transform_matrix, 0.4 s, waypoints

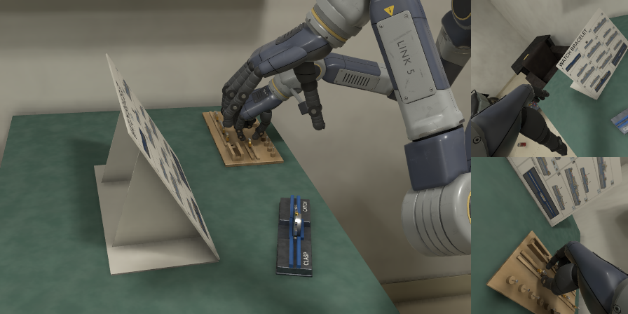R 546 -279 41, 14 -35 -93, 93 38 0, 6, tips 15 32 125, 16 62 125, 7 43 74, -10 40 66, -22 39 59. L 437 321 341, 0 0 -100, -100 0 0, 96, tips 15 12 123, 21 -106 124, 4 -106 125, -13 -107 122, -28 -104 102. Base. Camera 370 1132 676, 13 -89 -44, -99 -16 3
right matrix: -0.351 0.926 0.139 0.546 0.858 0.378 -0.348 -0.279 -0.375 -0.003 -0.927 0.041; gripper: 0.006; thumb: 0.015 0.032 0.125; index: 0.016 0.062 0.125; middle: 0.007 0.043 0.074; ring: -0.010 0.040 0.066; little: -0.022 0.039 0.059
left matrix: -0.001 -1.000 0.002 0.437 -1.000 0.001 -0.001 0.321 0.001 -0.002 -1.000 0.341; gripper: 0.096; thumb: 0.015 0.012 0.123; index: 0.021 -0.106 0.124; middle: 0.004 -0.106 0.125; ring: -0.013 -0.107 0.122; little: -0.028 -0.104 0.102
base: 0.000 0.000 0.000

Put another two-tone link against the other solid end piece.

right matrix: -0.344 0.929 0.139 0.546 0.863 0.371 -0.342 -0.279 -0.369 0.003 -0.929 0.033; gripper: 0.005; thumb: 0.015 0.034 0.125; index: 0.016 0.060 0.125; ring: -0.010 0.040 0.065; little: -0.021 0.040 0.058
left matrix: 0.001 -1.000 -0.002 0.437 -1.000 -0.001 0.000 0.321 0.000 0.002 -1.000 0.342
